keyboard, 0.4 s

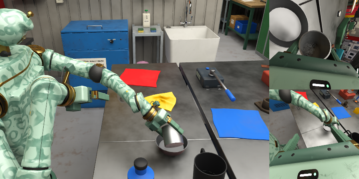R -159 422 714, 42 56 72, 91 -30 -29, 110. L 155 661 812, 73 63 -24, 50 -75 -45, 80. Camera 1634, -1 47 88, 100 2 0

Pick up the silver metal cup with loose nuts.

L> d16 f1 k5 q5 j2 x10
